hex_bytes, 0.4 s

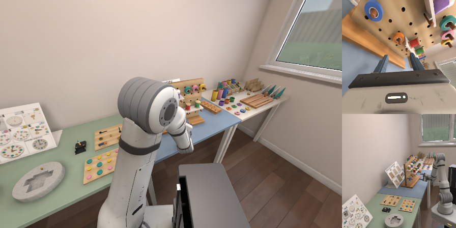R 79 483 578, 5 21 98, 49 -86 16, 60. Base. Head -93 35. Camera 616, 0 57 82, 100 0 0

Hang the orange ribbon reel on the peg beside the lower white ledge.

done
